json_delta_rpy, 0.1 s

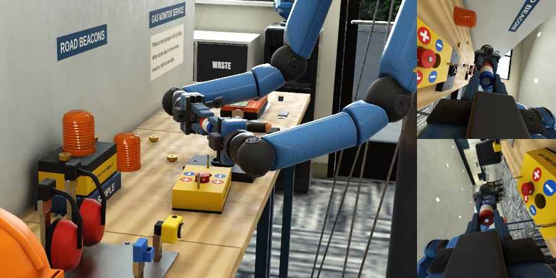R 485 -61 1021, 0 100 0, 0 0 -100, 32. L 485 -8 1020, 0 -100 0, 0 0 100, 32. Base. Camera 1061 1412 1426, -35 -90 -27, -93 36 3

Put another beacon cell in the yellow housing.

{"right": {"position": {"x": 0.3, "y": 0.1, "z": 0.3}, "rotation": {"roll": 0.0, "pitch": -0.2, "yaw": 0.0}, "grip": 0.53}, "left": {"grip": 0.26}}
